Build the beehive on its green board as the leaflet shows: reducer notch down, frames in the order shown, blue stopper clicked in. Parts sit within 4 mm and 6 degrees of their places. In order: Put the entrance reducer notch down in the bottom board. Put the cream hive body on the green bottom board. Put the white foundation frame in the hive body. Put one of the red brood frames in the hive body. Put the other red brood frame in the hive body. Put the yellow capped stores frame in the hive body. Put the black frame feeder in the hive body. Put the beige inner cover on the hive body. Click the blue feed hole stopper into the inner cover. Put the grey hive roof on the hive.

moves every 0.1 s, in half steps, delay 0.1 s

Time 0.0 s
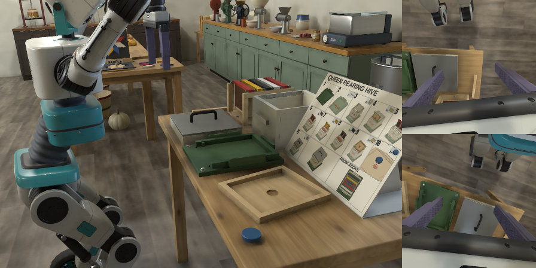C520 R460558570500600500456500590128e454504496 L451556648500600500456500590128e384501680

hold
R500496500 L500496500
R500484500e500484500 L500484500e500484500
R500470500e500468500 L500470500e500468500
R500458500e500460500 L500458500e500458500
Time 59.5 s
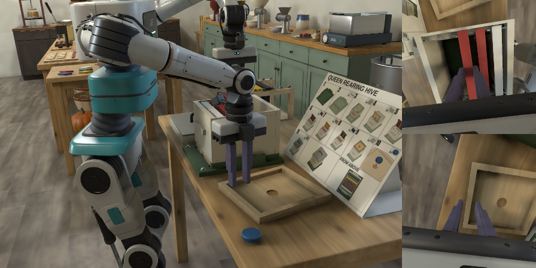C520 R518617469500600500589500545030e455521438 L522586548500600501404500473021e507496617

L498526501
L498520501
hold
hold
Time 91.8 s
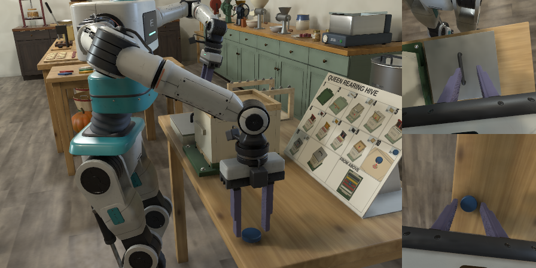C520 R522628432500600500596500527057e454526438 L494598617475597493473500596038e485516691

R500506500
hold
R500498500500500500460
R500500500500500500460
R500502500500500500460
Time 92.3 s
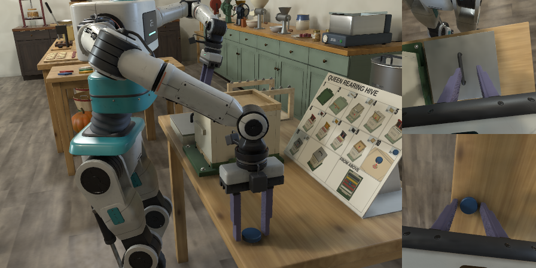C520 R521630432500600500596500527057e455527438 L494598617475597493473500596038e485516691

hold
R500500500500500500460
R500500500500500500490
R500500500500500500490
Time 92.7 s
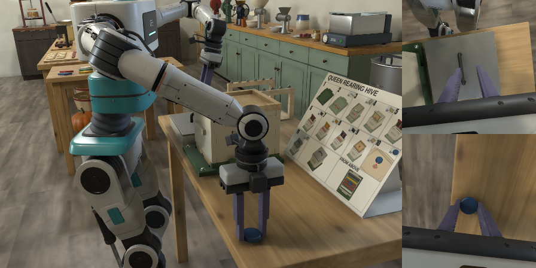C520 R521630432500600500596500527042e455527438 L494598617475597493473500596038e485516691

R500500500500500500490
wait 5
R499470503
R499440507
R500422521
R498420538
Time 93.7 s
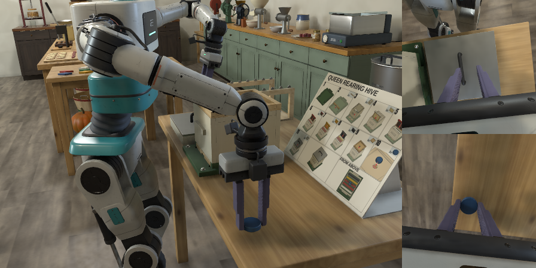C520 R521622433501600500596499527042e453525437 L494598617475597493473500596038e485516691

R499424558
R497432575
R497440584
R498448589
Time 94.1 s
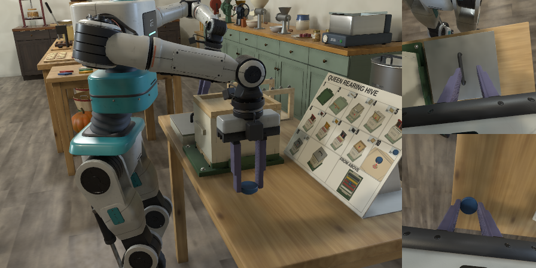C520 R521605447501600499596499527042e448522436 L494598617475597493473500596038e485516691

R501452594
R501454594
R501456594
R501456594
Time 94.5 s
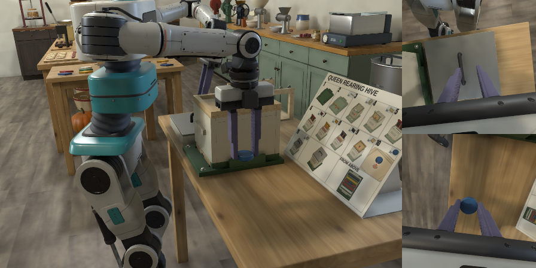C520 R521595467500600500596500527042e452519437 L494598617475597493473500596038e485516691

R502456596
R503454595e544464525
R502454593
R503456595
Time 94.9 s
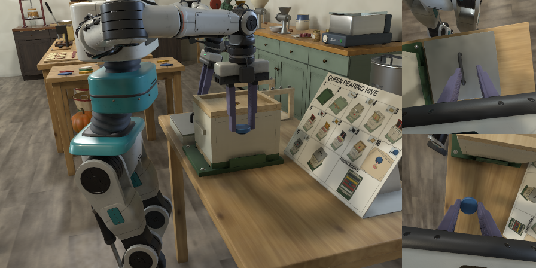C520 R522584488500600500596500527042e461513442 L494598617475597493473500596038e486516691

R504462597
R503464597
R502472600
R501482603e554470559
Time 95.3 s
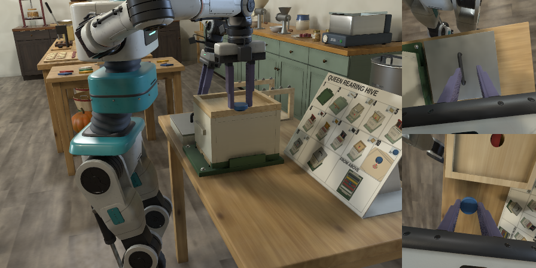C520 R522576510500600499596500527042e473506451 L494598617475597493473500596038e486516691

R501494603
R501502603
R498514602
R497520596
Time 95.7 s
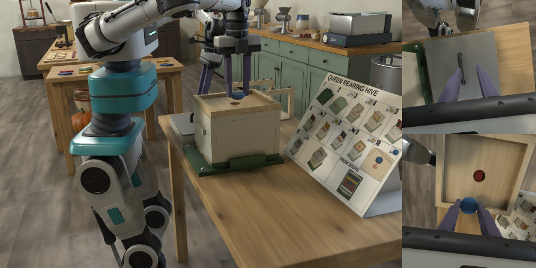C520 R522575532500600499596500527042e485501465 L494598617475597493473500596038e486516691

R499522579
R499518556e523498544
R500512528
R499504507
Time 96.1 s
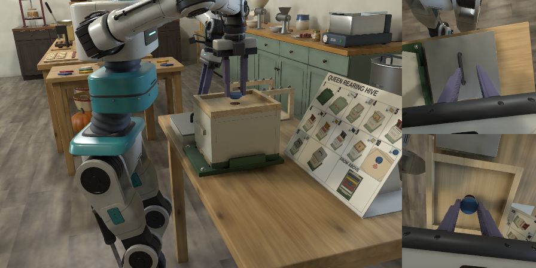C520 R522580548500600500596500527042e494501478 L494598617475597493473500596038e486516691

hold
hold
R500512500
R500524500
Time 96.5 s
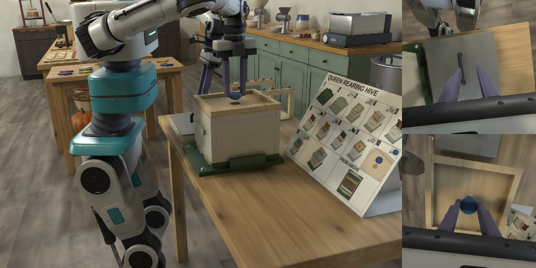C520 R522580548500600500596500527042e494501479 L494598617475597493473500596038e485516691

R500526500
R500520500
R500516500
R500514500
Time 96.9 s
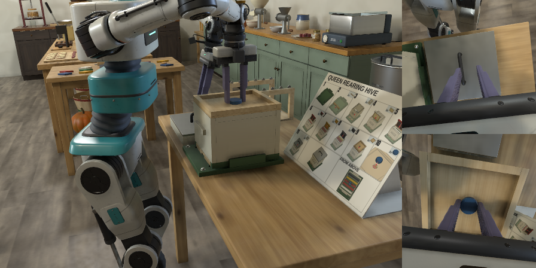C520 R522585548500600500596500527042e495503479 L494598617475597493473500596038e485516691

R500516500
R500522500
hold
hold
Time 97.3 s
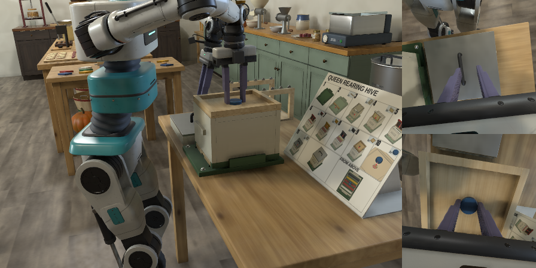C520 R522585548501600500596499527042e495504479 L494598617475597493473500596038e485516691

R502510499
R501502497500500500512
R500500500500500500500
hold
R500500500
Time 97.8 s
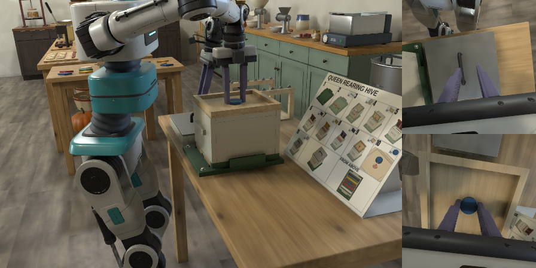C520 R522585548500600500596500527044e495504479 L494598617475597493473500596038e485516691

hold
hold
R500496500 L501504497
R501474497 L500518484
R501450493 L499532470
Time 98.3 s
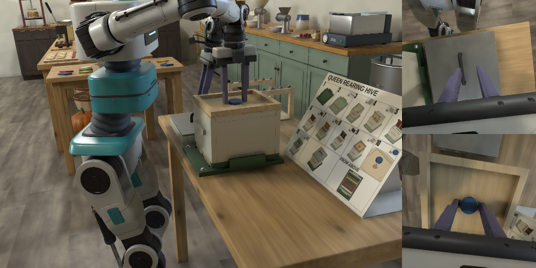C520 R522585548500600500596500527054e495504479 L495599617475597493473500596038e486516690

R497442479 L499534466502500499500e537502468
R495448459 L498528471
R490462434 L500516484500500500500
R489476412 L500506496
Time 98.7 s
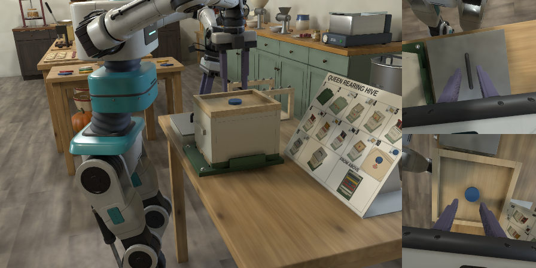C520 R521573541501600500596499528054e491499474 L494606610475597494473499596038e493517684

R489490400e444506426
R491502395e441512428
R492510397
R493516396
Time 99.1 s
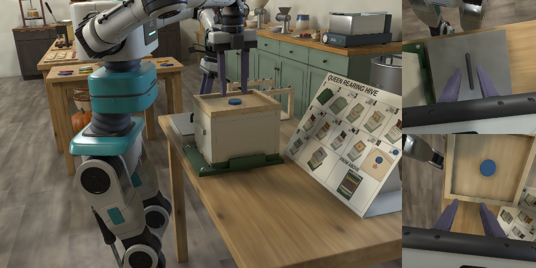C520 R519571519501600501596499527054e479501458 L494606610475597493473500596038e493517684

R493522396
R494524397
R495528399
R496528403e444524467
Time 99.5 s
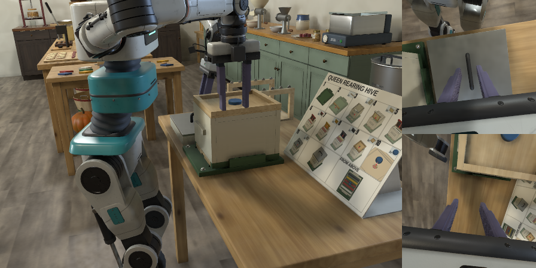C520 R517576496500600501596499528054e465508445 L494606610475597493473500596038e493517684

R496524420
R500516443
R499510470
R500504491
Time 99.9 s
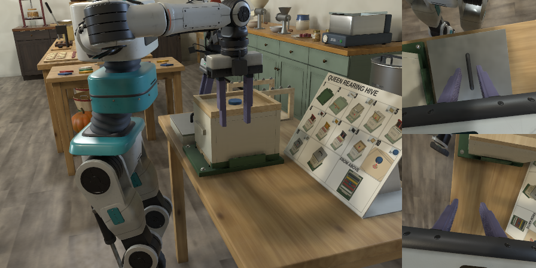C520 R517581481500600501596499527054e454513439 L494606610475597493473500596038e493517684

hold
hold
L500528500
L500554500
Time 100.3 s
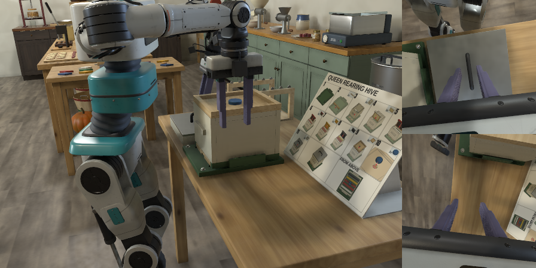C520 R517581481500600500596500527054e454514439 L494606610475597493473500596038e493517684

L500556500
L500542500
L500522500
hold
